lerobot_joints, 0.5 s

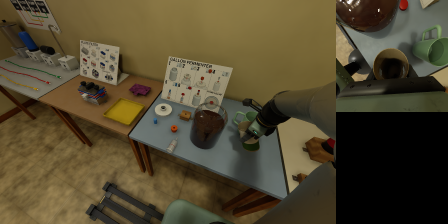R joints -43 6 -51 122 15 49 -84, 443 -12 162, 13 11 -99, 91 -40 7, 59. Torso joints 396. Base. Camera 7 181 649, 64 27 -72, 39 -92 0
{"j1.pos": -43.2, "j2.pos": 5.8, "j3.pos": -51.1, "j4.pos": 122.2, "j5.pos": 15.4, "j6.pos": 48.7, "j7.pos": -83.9, "grip.pos": 53, "t1.pos": 396.2, "forward.pos": 0.0, "left.pos": 0.0, "turn_left.pos": 0.0}

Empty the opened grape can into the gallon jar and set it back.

{"j1.pos": -20.8, "j2.pos": 18.1, "j3.pos": -45.7, "j4.pos": 131.9, "j5.pos": 65.9, "j6.pos": 52.2, "j7.pos": -131.2, "grip.pos": 46, "t1.pos": 396.6, "forward.pos": 0.0, "left.pos": 0.0, "turn_left.pos": 0.0}
